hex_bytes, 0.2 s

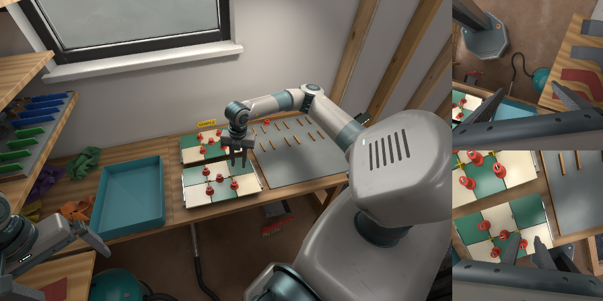R 12 677 598, 0 100 0, 97 0 -22, 36. L -372 501 137, 0 100 0, -76 0 -65, 128. Base. Camera 817, -4 70 71, 100 6 0

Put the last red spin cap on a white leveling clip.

8ED84380E7FC7FA633B8A800800800800800800000800800800
